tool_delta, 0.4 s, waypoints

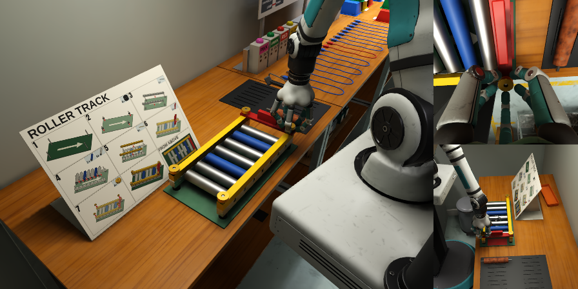R 224 571 805, 0 100 0, 99 0 -10, 35, tips 0 -26 146, 25 -8 147, 15 21 147, -15 21 147, -25 -8 146. Base. Camera 662, -1 63 78, 100 1 0

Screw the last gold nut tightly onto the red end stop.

R500500497499500400501t500500500i499500500m500500500r500500500l500500500 B500500500
